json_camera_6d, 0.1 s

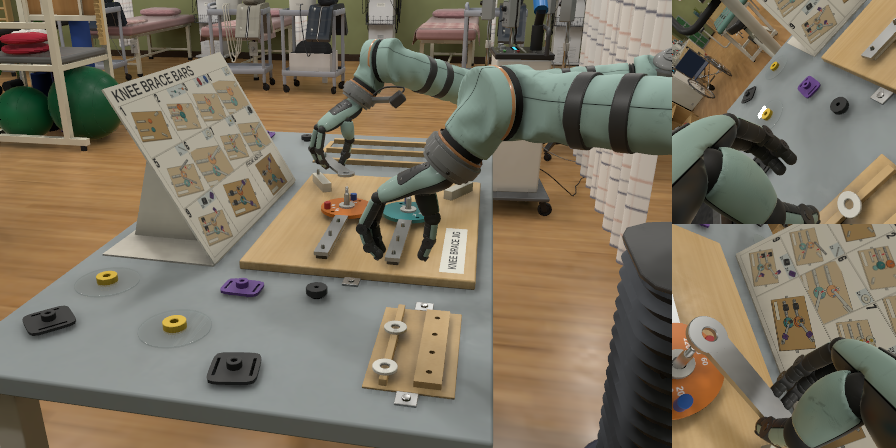R -5 -115 1207, 0 91 41, -95 12 -28, 18, tips 13 24 104, 18 54 105, 3 54 106. L 76 29 762, 1 93 37, 97 8 -21, 38, tips 13 -14 105, 21 -64 105, 6 -65 106. Base. Camera 432, -1 -93 -37
{"right": {"position": [-0.005, -0.115, 1.207], "rotation": [0.308, 0.389, -0.868, -0.952, 0.122, -0.282], "gripper": 0.018, "thumb": [0.013, 0.024, 0.104], "index": [0.018, 0.054, 0.105], "middle": [0.003, 0.054, 0.106]}, "left": {"position": [0.076, 0.029, 0.762], "rotation": [0.223, -0.364, 0.904, 0.975, 0.076, -0.210], "gripper": 0.038, "thumb": [0.013, -0.014, 0.105], "index": [0.021, -0.064, 0.105], "middle": [0.006, -0.065, 0.106]}, "base": [0.000, 0.000, 0.000]}

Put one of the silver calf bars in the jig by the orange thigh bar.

{"right": {"position": [-0.005, -0.113, 1.207], "rotation": [0.311, 0.397, -0.863, -0.950, 0.120, -0.287], "gripper": 0.003, "thumb": [0.014, 0.034, 0.102], "index": [0.018, 0.049, 0.103], "middle": [0.004, 0.049, 0.104]}, "left": {"position": [0.076, 0.029, 0.762], "rotation": [0.223, -0.363, 0.904, 0.975, 0.076, -0.210], "gripper": 0.038, "thumb": [0.013, -0.014, 0.105], "index": [0.020, -0.064, 0.105], "middle": [0.006, -0.065, 0.106]}, "base": [0.000, 0.000, 0.000]}
